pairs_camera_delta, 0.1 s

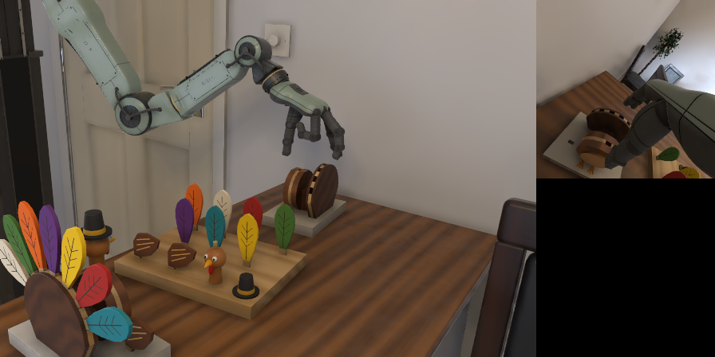R 101 -66 1188, 8 96 25, 87 6 -50, 109, tips 20 -9 148, 30 117 152, 8 122 150, -13 48 80. Camera 477, 4 -95 -32

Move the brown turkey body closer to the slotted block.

position x=+0 y=+9 z=+3 rotation rx=+0.0 ry=-0.1 rz=-0.1 grip=+1 thumb thumb_x=+0 thumb_y=+0 thumb_z=+1 index index_x=+0 index_y=+5 index_z=-2 middle middle_x=+0 middle_y=+0 middle_z=+0 ring ring_x=+0 ring_y=+0 ring_z=+0
